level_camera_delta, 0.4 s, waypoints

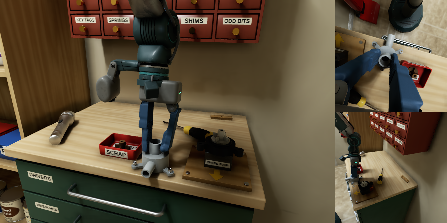R -35 231 416, -5 98 -17, -96 0 28, 28. Camera 284, 1 34 94, 100 -3 0

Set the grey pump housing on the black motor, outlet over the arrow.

R506467500500500500491
